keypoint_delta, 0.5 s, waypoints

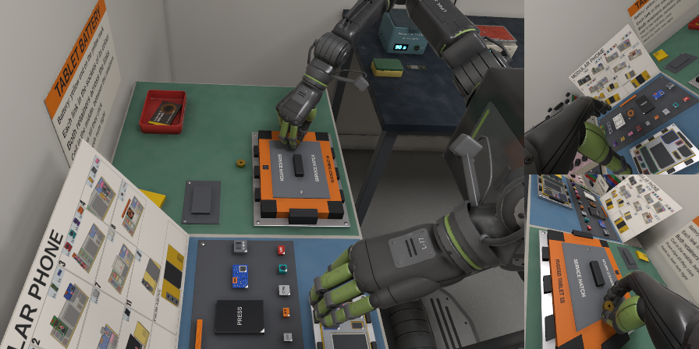R 126 668 752, 0 100 0, -70 0 -72, 12, tips 16 32 124, 24 60 126, 6 58 125, -10 43 56, -22 42 51. L 158 462 244, 0 100 0, 100 0 3, 96, tips 15 12 123, 21 -106 124, 4 -106 125, -13 -107 122, -28 -104 102. Base. Camera 710, 5 73 69, 100 -7 0

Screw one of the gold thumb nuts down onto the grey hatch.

R499500501500500478505500521t502519493i498488496m500492496r500501500l500500500 L500500500500500500500499500 B500500500
